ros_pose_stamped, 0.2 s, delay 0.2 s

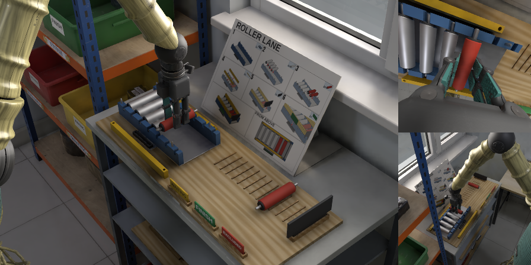R 643 -292 92, 0 1 -100, -28 -96 -1, 29. Camera -384 -1183 1128, 61 48 -63, 59 -81 -5
pose: {position: {x: 0.6428, y: -0.2922, z: 0.0917}, orientation: {x: -0.990, y: 0.141, z: 0.002, w: 0.003}}
gripper: {position: 0.0291}

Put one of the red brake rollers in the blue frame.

pose: {position: {x: 0.6417, y: -0.2921, z: 0.0837}, orientation: {x: -0.990, y: 0.141, z: 0.001, w: 0.003}}
gripper: {position: 0.0212}
